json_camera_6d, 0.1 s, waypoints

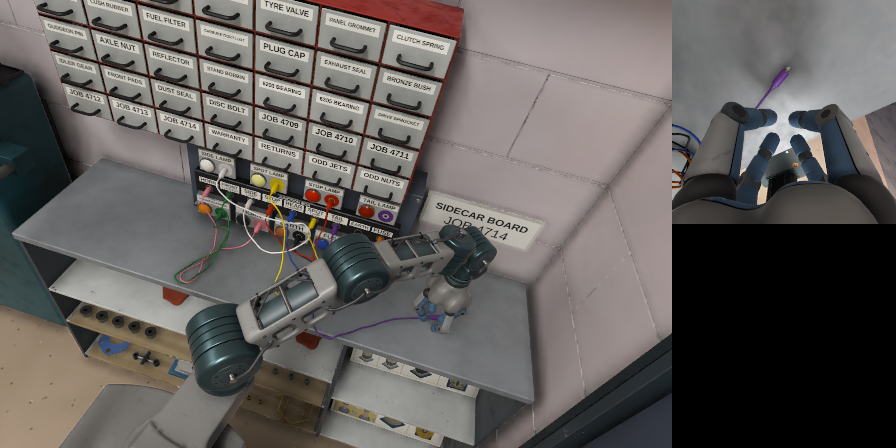R 245 233 1058, -15 70 70, -1 71 -71, 33, tips 0 -26 157, 22 0 157, 0 26 157, -22 0 158. Base. Camera 1644, 14 -70 -70
{"arm": {"position": [0.245, 0.233, 1.058], "rotation": [0.988, 0.116, 0.099, -0.012, 0.705, -0.709], "gripper": 0.033, "thumb": [0.000, -0.026, 0.157], "index": [0.022, 0.000, 0.157], "middle": [0.000, 0.026, 0.157], "ring": [-0.022, 0.000, 0.158]}, "base": [0.000, 0.000, 0.000]}

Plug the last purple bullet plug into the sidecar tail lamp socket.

{"arm": {"position": [0.244, 0.232, 1.058], "rotation": [0.989, 0.105, 0.101, -0.004, 0.714, -0.701], "gripper": 0.034, "thumb": [0.000, -0.027, 0.156], "index": [0.022, 0.000, 0.157], "middle": [0.000, 0.026, 0.157], "ring": [-0.022, 0.000, 0.157]}, "base": [0.011, 0.000, 0.000]}
